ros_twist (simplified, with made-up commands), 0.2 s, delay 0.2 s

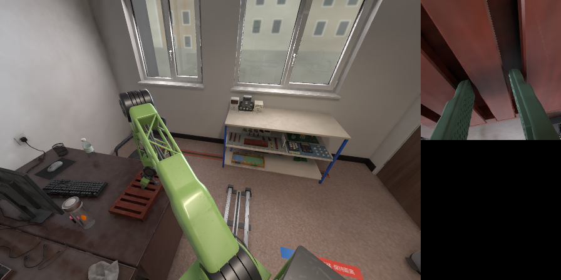R 871 -55 35, 39 24 -89, -52 85 0, 40. Base. Camera 4 133 979, 58 -58 -58, -71 -71 0

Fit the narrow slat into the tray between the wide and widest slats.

twist: {linear: {x: -0.146, y: -0.029, z: 0.125}, angular: {x: 0.00, y: 0.00, z: 0.00}}
gripper: {position: 0.080}
cmd_vel: {linear: {x: 0.000, y: 0.000}, angular: {z: 0.00}}
